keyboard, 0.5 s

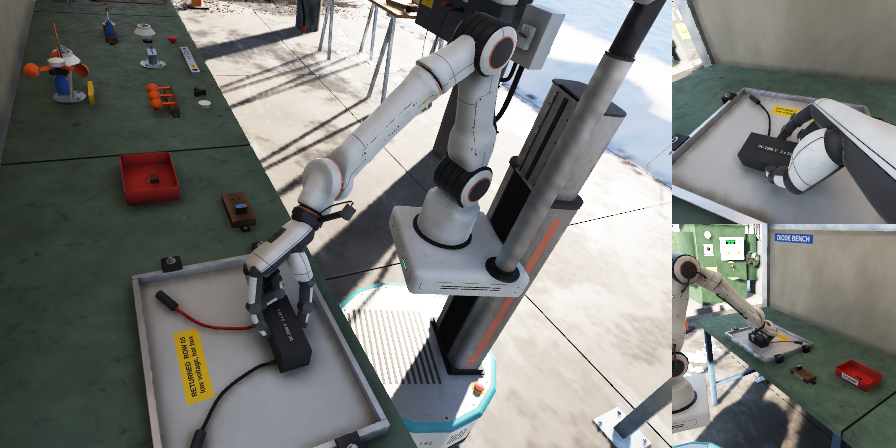R -2 676 528, 23 83 -50, -92 1 -40, 31, tips 28 31 177, 32 102 178, 9 64 90, -14 61 80, -31 59 72. Camera 716, 9 62 78, 99 -15 0

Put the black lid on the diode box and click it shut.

> d1 f2 s1 x15 thumb 1 1 -1
